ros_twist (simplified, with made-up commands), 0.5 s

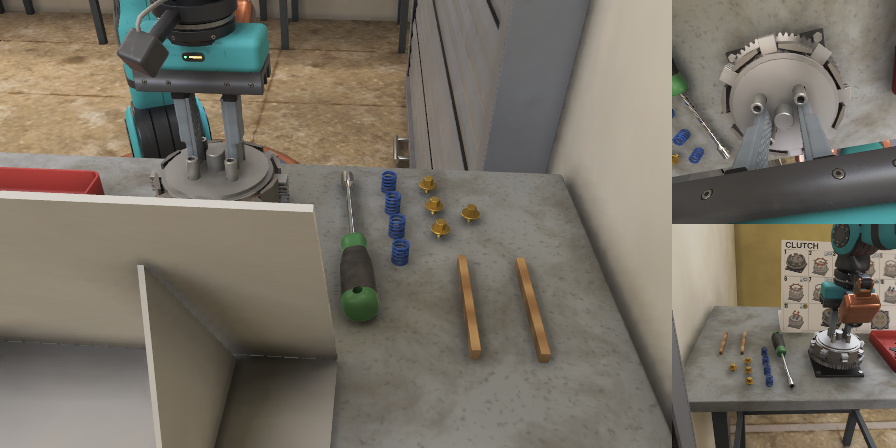R 560 183 91, 0 0 -100, -9 -100 0, 27. Camera 1064 285 391, -79 2 -61, 3 100 0

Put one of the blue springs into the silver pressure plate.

twist: {linear: {x: -0.004, y: 0.011, z: 0.046}, angular: {x: 0.00, y: 0.00, z: -0.02}}
gripper: {position: 0.024}
